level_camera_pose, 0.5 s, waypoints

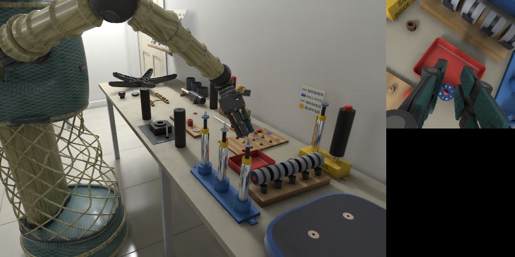R 192 423 907, 40 82 -40, -71 0 -70, 22. Base. Camera 561, 0 42 91, 100 0 0
R548606477540582460429500430022 B500500500

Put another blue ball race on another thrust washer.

R546579436545582465439500421019
